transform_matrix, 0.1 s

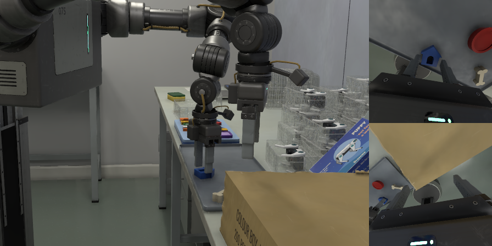R 582 -207 204, 0 0 -100, 0 -100 0, 110. L 427 158 36, 0 0 -100, 60 -80 0, 51. Camera 656 -1138 452, -21 95 -22, 98 22 2
right matrix: 1.000 0.000 0.000 0.582 0.000 -1.000 0.000 -0.207 0.000 0.000 -1.000 0.204; gripper: 0.110
left matrix: 0.802 0.597 -0.004 0.427 0.597 -0.802 -0.003 0.158 -0.005 -0.001 -1.000 0.036; gripper: 0.051

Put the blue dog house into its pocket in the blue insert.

right matrix: 1.000 -0.002 0.000 0.582 -0.002 -1.000 0.000 -0.206 0.000 0.000 -1.000 0.204
left matrix: 0.803 0.596 -0.003 0.427 0.596 -0.803 -0.003 0.158 -0.005 0.001 -1.000 0.029
